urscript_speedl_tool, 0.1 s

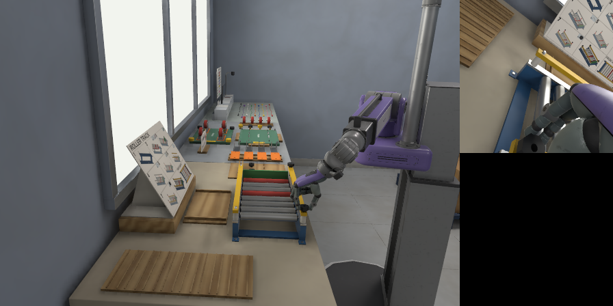R 254 508 1054, 0 100 -1, -96 0 29, 22, tips 11 27 121, 24 64 123, 6 64 123, -8 29 70, -16 30 61. Base. Camera 633, 0 29 96, 100 -1 0

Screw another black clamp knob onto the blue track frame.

speedl(in_tool([0.000, 0.000, 0.000, 0.00, 0.00, 0.00]), a=5)
rq_move(237)
set_thumb([0.004, 0.010, -0.010])
set_index([0.000, -0.014, -0.001])
set_middle([0.000, 0.000, 0.000])
set_ring([0.001, -0.003, -0.011])
set_little([-0.007, 0.001, -0.016])
set_base([0.000, 0.000, 0.00])
